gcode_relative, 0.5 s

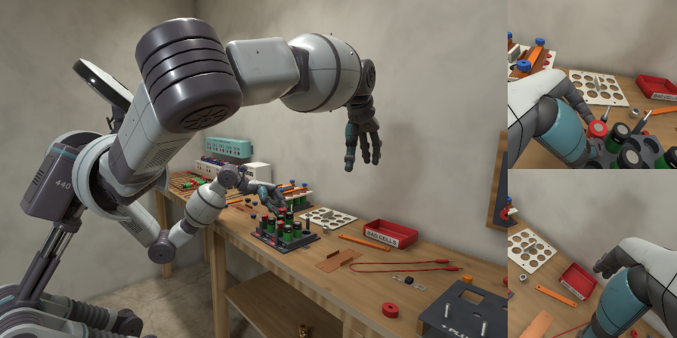R 583 -637 312, 0 0 -100, 100 0 0, 119, tips 21 -14 152, 30 130 154, 6 130 155. L 623 -304 73, -2 -71 -70, -100 3 -1, 13, tips 22 -35 152, 23 -81 154, 9 -56 79. Base. Camera -193 -966 464, 70 69 -20, 70 -72 -3

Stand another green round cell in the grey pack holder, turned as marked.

T2 G91 G1 X0.0 Y0.0 Z0.0 A0.0 B0.0 C0.0 S17.3
T2 M100 (thumb) -1.1 11.0 2.2
T2 M100 (index) -1.2 -12.1 2.2
